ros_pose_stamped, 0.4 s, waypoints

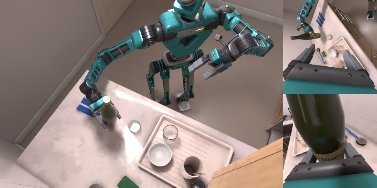R 442 -533 1103, 88 34 -33, 40 -91 12, 76. L 413 -108 1294, -10 -66 -75, 14 73 -66, 94. Camera 832 -450 2069, -45 9 -89, 28 96 -5
right_pose: {position: {x: 0.4419, y: -0.5329, z: 1.1033}, orientation: {x: -0.792, y: -0.199, z: -0.573, w: 0.070}}
right_gripper: {position: 0.0758}
left_pose: {position: {x: 0.4127, y: -0.1080, z: 1.2940}, orientation: {x: -0.086, y: -0.931, z: 0.354, w: 0.023}}
left_gripper: {position: 0.0940}

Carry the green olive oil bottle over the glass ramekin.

right_pose: {position: {x: 0.4458, y: -0.4387, z: 1.1110}, orientation: {x: -0.785, y: -0.284, z: -0.551, w: 0.004}}
right_gripper: {position: 0.0662}
left_pose: {position: {x: 0.4169, y: -0.1364, z: 1.2787}, orientation: {x: -0.203, y: -0.923, z: 0.324, w: -0.051}}
left_gripper: {position: 0.0560}
